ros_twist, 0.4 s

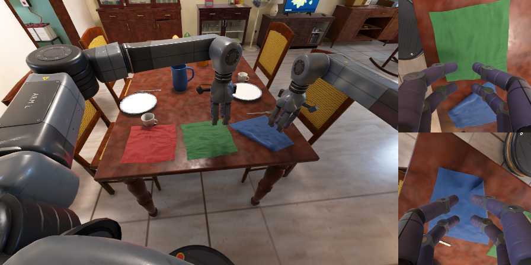R 743 -118 881, 0 0 -100, -85 52 0, 20, tips 22 -20 176, 22 20 176, -22 20 176, -22 -19 176. L 636 140 924, 0 0 -100, 92 40 0, 26, tips 22 23 176, 22 -22 176, -22 -22 176, -22 22 176. Camera 125 30 1374, 64 25 -72, 36 -93 0

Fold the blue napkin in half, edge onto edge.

right_twist: {linear: {x: 0.029, y: 0.025, z: -0.036}, angular: {x: -0.02, y: 0.00, z: 0.35}}
right_gripper: {position: 0.020}
right_thumb: {thumb_x: 0.000, thumb_y: 0.000, thumb_z: 0.000}
right_index: {index_x: 0.000, index_y: 0.000, index_z: 0.000}
right_middle: {middle_x: 0.000, middle_y: 0.000, middle_z: 0.000}
right_ring: {ring_x: 0.000, ring_y: 0.000, ring_z: 0.000}
left_twist: {linear: {x: 0.007, y: -0.010, z: -0.025}, angular: {x: 0.00, y: 0.01, z: 0.68}}
left_gripper: {position: 0.026}
left_thumb: {thumb_x: 0.000, thumb_y: 0.000, thumb_z: 0.000}
left_index: {index_x: 0.000, index_y: 0.000, index_z: 0.000}
left_middle: {middle_x: 0.000, middle_y: 0.000, middle_z: 0.000}
left_ring: {ring_x: 0.000, ring_y: 0.000, ring_z: 0.000}
